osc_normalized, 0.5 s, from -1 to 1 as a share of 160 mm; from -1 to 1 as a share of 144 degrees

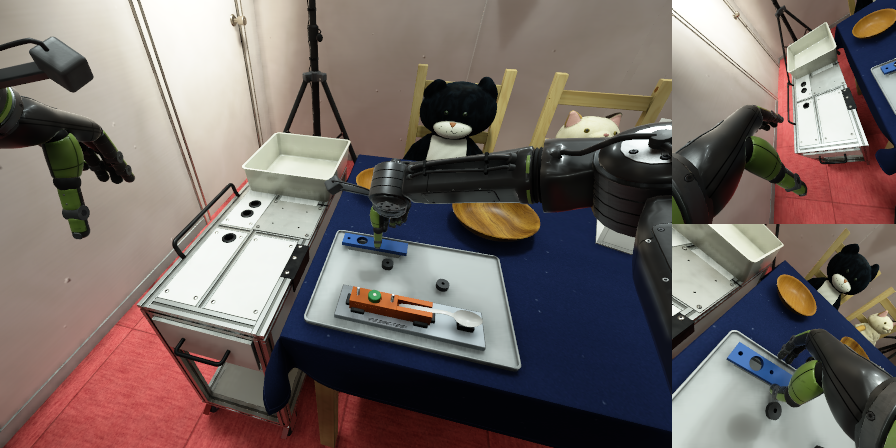R 616 -170 56, 0 1 -100, 93 -36 0, 41, tips 15 19 124, 24 75 125, 7 75 125, -10 40 66, -21 39 59. L 461 243 295, 0 0 -100, -100 0 0, 96, tips 15 12 123, 21 -106 124, 4 -106 125, -13 -107 122, -28 -104 102. Base. Camera 107 -9 517, 77 -9 -63, -12 -99 0

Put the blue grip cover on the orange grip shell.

[0.006, -0.009, -0.049, 0.000, -0.001, -0.001, 0.15, 0.000, 0.000, 0.000, 0.000, 0.000, 0.000, 0.000, 0.000, 0.000, 0.000, 0.000, 0.000, 0.000, 0.000, 0.000, 0.000, 0.000, 0.000, 0.000, 0.000, 0.000, -1.00, 0.000, 0.000, 0.000, 0.000, 0.000, 0.000, 0.000, 0.000, 0.000, 0.000, 0.000, 0.000, 0.000, 0.000, 0.000, 0.000, 0.000, 0.000]
